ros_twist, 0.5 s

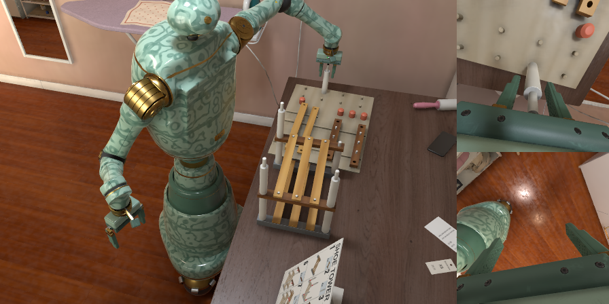R 139 -479 121, 0 0 -100, 0 -100 0, 110. L 239 702 113, 0 0 -100, -94 -35 0, 45. Base. Camera 942 -946 1305, -45 56 -70, 80 60 -3

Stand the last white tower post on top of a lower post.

right_twist: {linear: {x: 0.000, y: 0.000, z: 0.000}, angular: {x: 0.00, y: 0.00, z: 0.00}}
right_gripper: {position: 0.110}
left_twist: {linear: {x: -0.001, y: -0.001, z: -0.004}, angular: {x: 0.00, y: 0.00, z: 0.00}}
left_gripper: {position: 0.005}
cmd_vel: {linear: {x: 0.000, y: 0.000}, angular: {z: 0.000}}
